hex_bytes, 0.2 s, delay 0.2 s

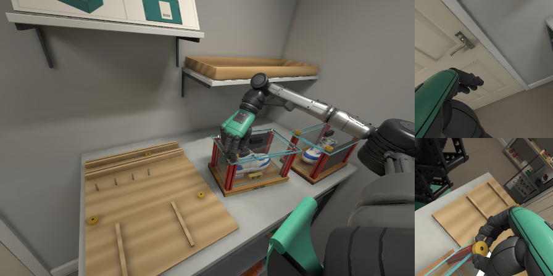R 116 318 433, 2 100 0, -68 1 -73, 15, tips 15 32 124, 24 62 125, 6 62 124, -10 40 59, -21 40 53. L -469 121 7, 0 100 0, 66 0 -75, 96, tips 15 12 123, 21 -106 124, 4 -106 125, -13 -107 122, -28 -104 102. Base. Head -42 26. Camera 491, 5 52 85, 100 -9 0

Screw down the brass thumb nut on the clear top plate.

7F97FA8097F1806D2CFE48008008008008008008008008008018097EE7FA80F7ED800800800800800800000800800800800800800800800800800800800800800800800800800800800
